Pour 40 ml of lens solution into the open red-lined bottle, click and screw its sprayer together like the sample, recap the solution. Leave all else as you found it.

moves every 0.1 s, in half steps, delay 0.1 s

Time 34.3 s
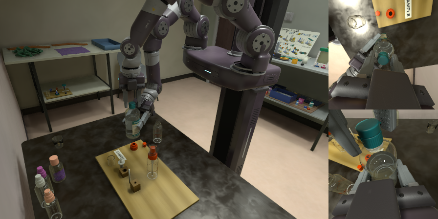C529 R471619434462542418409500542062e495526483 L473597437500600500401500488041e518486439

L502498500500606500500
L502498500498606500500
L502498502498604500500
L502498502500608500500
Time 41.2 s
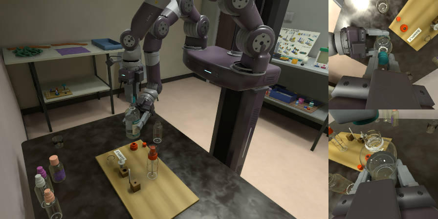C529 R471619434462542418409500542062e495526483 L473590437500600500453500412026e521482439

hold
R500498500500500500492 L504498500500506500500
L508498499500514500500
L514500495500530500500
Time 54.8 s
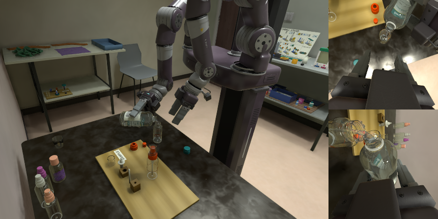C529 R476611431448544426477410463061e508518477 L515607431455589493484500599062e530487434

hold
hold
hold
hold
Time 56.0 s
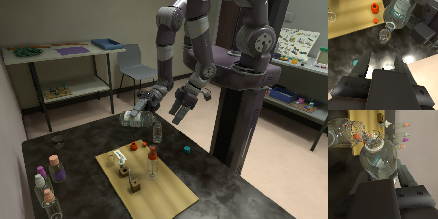C529 R476611431448543426478410463061e508518477 L515607431455589493484500599062e530487434

hold
hold
hold
hold
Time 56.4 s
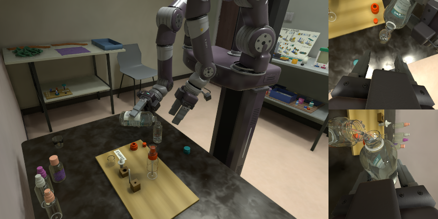C529 R476611431448543426478410463061e508518477 L515607431455589493484500599062e530487434

hold
hold
hold
hold
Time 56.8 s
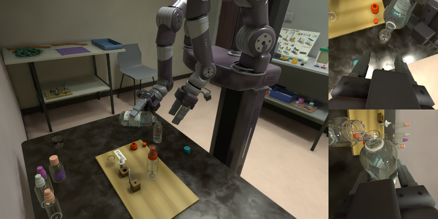C529 R476611431448543426478410463061e508518477 L515607431455589493484500599062e530487434

hold
hold
hold
hold
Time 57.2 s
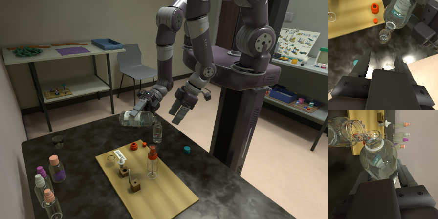C529 R476611431448543426478410463061e508518477 L515607431455589493484500599062e530487434

R502496502500500502500
hold
hold
hold
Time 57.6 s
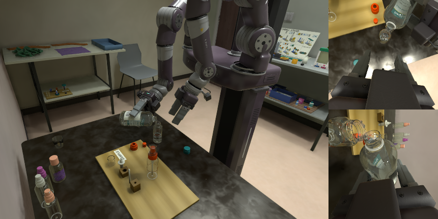C529 R476611431447543426479410463061e508518477 L515607431455589493484500599062e530487434

hold
hold
hold
hold
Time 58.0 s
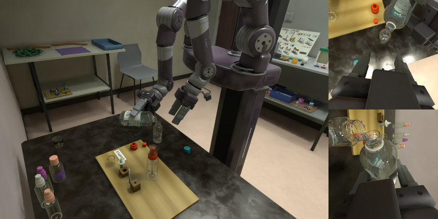C529 R476611431447543426479410463061e508518477 L515607431455589493484500599062e530487434

hold
R502498500500500500504
hold
hold
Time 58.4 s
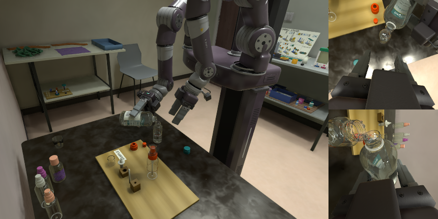C529 R476611431447543426479410463061e508518477 L515607431455589493484500599062e530487434

hold
R502498502498500498500
R502500502498500494500
R502504502499500490500
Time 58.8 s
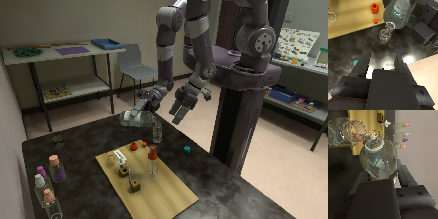C529 R476611431448543426478410463062e508518477 L515607431455589493484500599062e530487434

R502506500497500488500
R502506502497500486500
R502506502497500484500
R504508502495500482500
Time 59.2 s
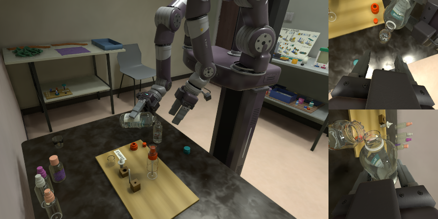C529 R476613431452546426470412464062e506518478 L515607431455589493484500599062e530487434

R504508502495500482500
R502504500497500488500
hold
hold
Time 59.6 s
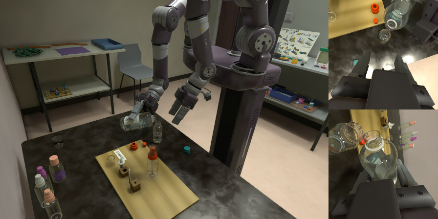C529 R476615431458550424459415467062e504518479 L515607431455589493484500599062e530487434

hold
hold
R502498502
hold
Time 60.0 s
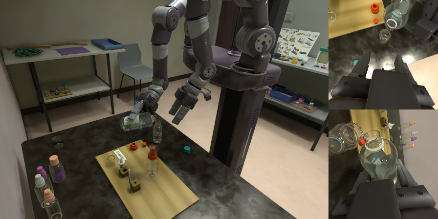C529 R476615431458550424459415467062e504518479 L515607431455589493484500599062e530487434

hold
hold
hold
hold
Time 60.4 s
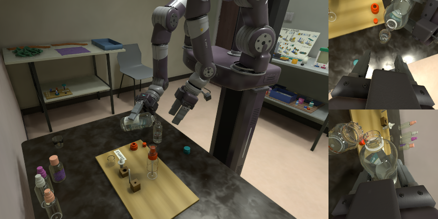C529 R476615431458550424459415467062e504518479 L515607431455589493484500599062e530487434

hold
hold
hold
R502494502502500504500
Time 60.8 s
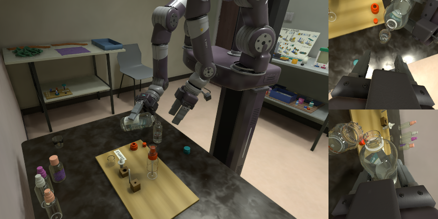C529 R476615431458550424459415467062e504518479 L515607431455589493484500599062e530487434

R500492502501500508500
R500492502501500510500
R500492502501500512500
R502490500501500512500
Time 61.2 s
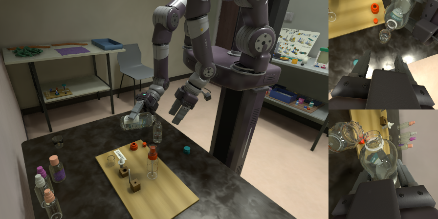C529 R476614431456549425463414466062e505518479 L515607431455589493484500599062e530487434

R502490500503500512500
R502490502503500512500
R500492502501500512500
R500492502501500510500
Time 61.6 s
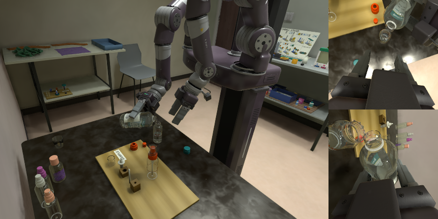C529 R476613431451546426471411464062e507518478 L515607431455589493484500599062e530487434

R500492500501500508500
R500492500500500506500
R502494502500500504500
R502494502500500504500
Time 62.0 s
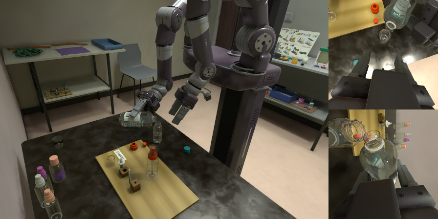C529 R476612431449544426476410463062e508518477 L515607431455589493484500599062e530487434

R502496500500500504500
R500496500
hold
hold
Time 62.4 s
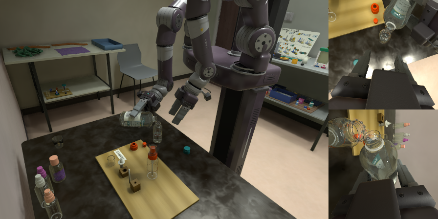C529 R476611431448543426478410463062e508518477 L515607431455589493484500599062e530487434

R502498502
hold
hold
hold
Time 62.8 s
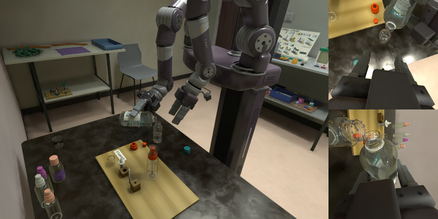C529 R476611431448543426478410463062e508518477 L515607431455589493484500599062e530487434

hold
hold
R502496502
hold
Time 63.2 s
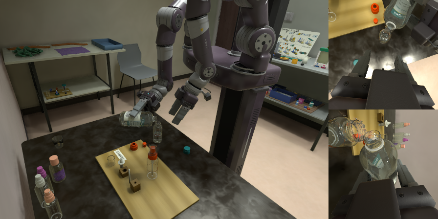C529 R476611431448543426478410463062e508518477 L515607431455589493484500599062e530487434

hold
hold
hold
hold
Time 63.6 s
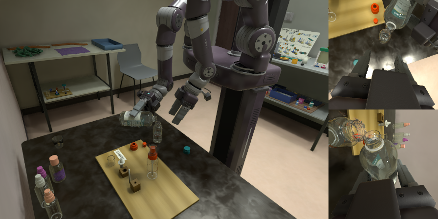C529 R476611431448543426478410463062e508518477 L515607431455589493484500599062e530487434

hold
R502500500500500498500
R502502500498500494500
R502504502499500490500
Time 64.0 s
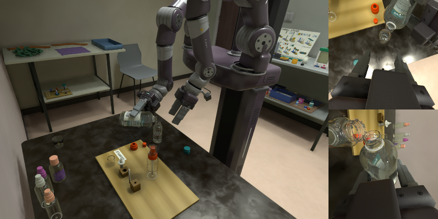C529 R476611431448543426477410463062e508518477 L515607431455589493484500599062e530487434

R502506502497500488500
R502506502497500486500
R504506500497500484500
R504508500495500482500
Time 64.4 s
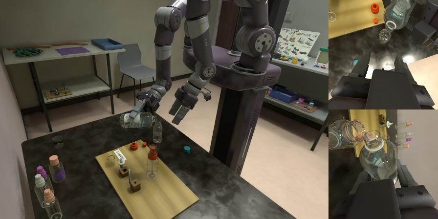C529 R476613431452547426469412465062e506518478 L515607431455589493484500599062e530487434

R504508502495500480500
hold
hold
R502498502500500500500
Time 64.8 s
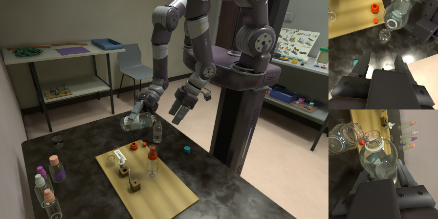C529 R476615431458550424458416467062e504518479 L515607431455589493484500599062e530487434

hold
hold
hold
hold
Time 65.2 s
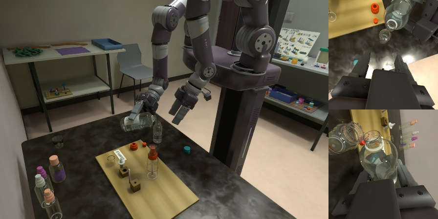C529 R476615431458551425458416467062e504518479 L515607431455589493484500599062e530487434

hold
hold
hold
hold
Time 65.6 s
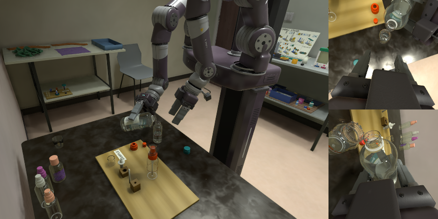C529 R476615431458551425458416467062e504518479 L515607431455589493484500599062e530487434

hold
hold
hold
hold
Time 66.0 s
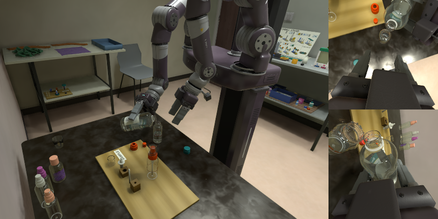C529 R476615431458551425458416467062e504518479 L515607431455589493484500599062e530487434

hold
hold
hold
hold
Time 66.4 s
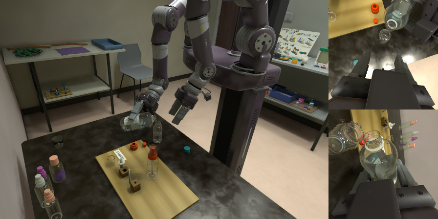C529 R476615431458551425458416467062e504518479 L515607431455589493484500599062e530487434

hold
hold
hold
hold
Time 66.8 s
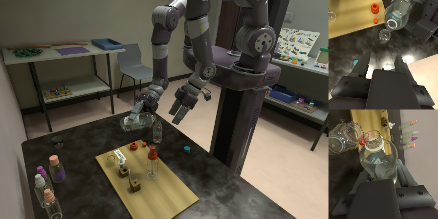C529 R476615431458551425458416467062e504518479 L515607431455589493484500599062e530487434

hold
hold
hold
hold
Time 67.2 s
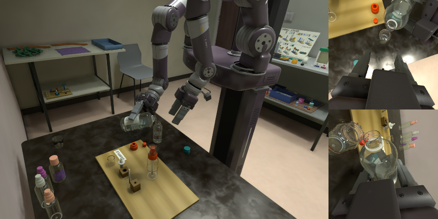C529 R476615431458551425458416467062e504518479 L515607431455589493484500599062e530487434

hold
R496496502496500494500 L495496492502494498492
R490494501495500486500 L485492481504486496500
R488492503495498480500 L470488466509474493500
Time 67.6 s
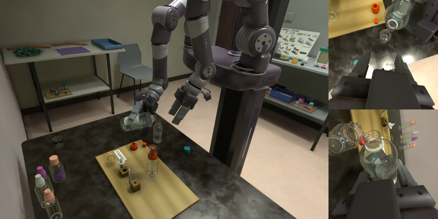C529 R476615431459551424456416467062e503518479 L515607430456589493483499598062e530487433

R486492505496498478500 L455484451513464489492
R486492505496500474500 L442482438515456485500
R488494505494500472500 L435484427513456483492
R492496503492502467500 L431488423511464481500
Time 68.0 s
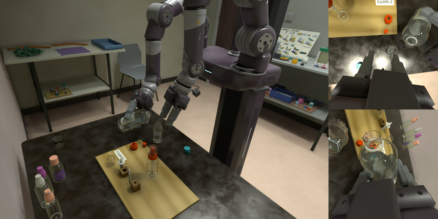C529 R473614431469555422442424470061e497515483 L505605420465593491458493590046e532481427

R498500504490506465500 L427494423511470481492
R502500502490512471500 L429502423509476481500
R502500502490518477500 L433510423509480481494
R504498502487522479500 L437522425509476481500
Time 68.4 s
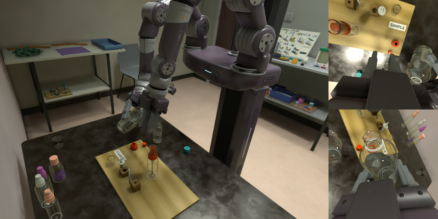C529 R471614432478556420424439478061e493515486 L489604404482598493437494577030e527484419

R502498504486524477500 L438530434509472483500
R502500504486524475500 L448534444507470486500
R502500504486524475500 L461532457505474488500
R502500506486524475500 L476524474503482492500
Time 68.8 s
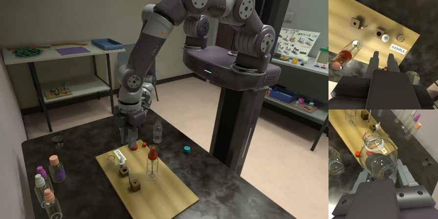C529 R471615432474552419412452498061e493517485 L475610389496600499422498562024e519499410

R502498506484524475500 L489516487500490498500
R502498504484524475500 L496506496
R502500504484522475500
R502500504482522475500 L502498502500500500500
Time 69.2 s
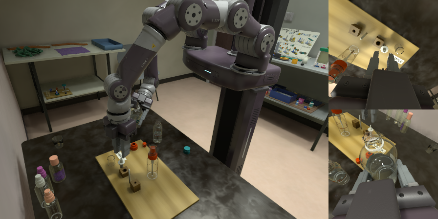C529 R471615433468548418406472520061e494519484 L471614385500600500416500555024e516508407

R502500504482522475500
R502502504485518479500
R502506504487514483500
R502510504491508489500
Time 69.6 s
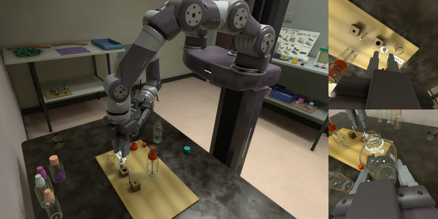C529 R472616434464544418407493537061e495522483 L471614385500600500416500555024e516508407

R502514502496504496500
R502510502498502498500
R502506502
L502498502
